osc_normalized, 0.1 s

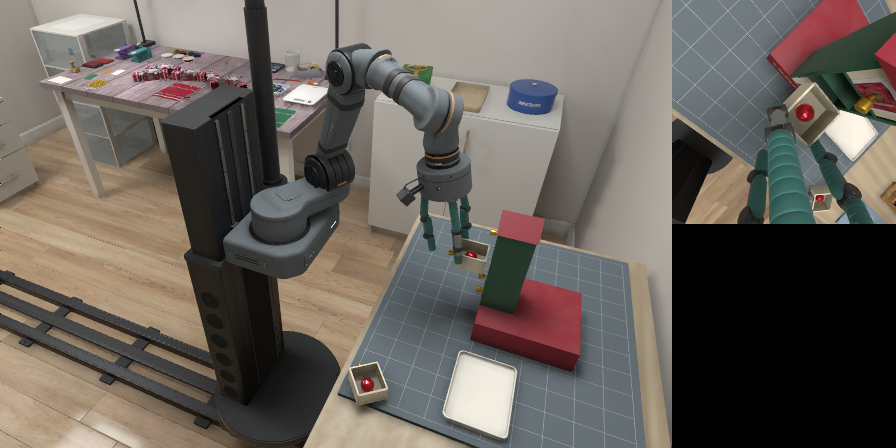R 482 -8 171, 23 0 -97, 97 1 23, 67. Base. Camera 561 -795 804, -32 73 -61, 92 40 0

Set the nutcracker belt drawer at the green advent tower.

[0.027, -0.004, 0.001, 0.000, 0.000, 0.000, -0.03, 0.000, 0.000, 0.000]
